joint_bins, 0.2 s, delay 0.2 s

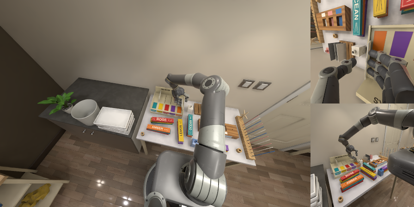R joints 8 67 43 75 -100 96 -66, 692 52 162, 0 -52 -85, 0 85 -52, 32, tips 0 -29 176, 30 27 178, 0 26 178, -30 27 178. Torso joints 888. Base. Camera 13 173 950, 59 14 -79, 22 -97 0

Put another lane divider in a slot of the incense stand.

140 131 140 132 130 121 128 25 128 130 128 128 126 128 128 125 128 128 126 128 129 128 128 128
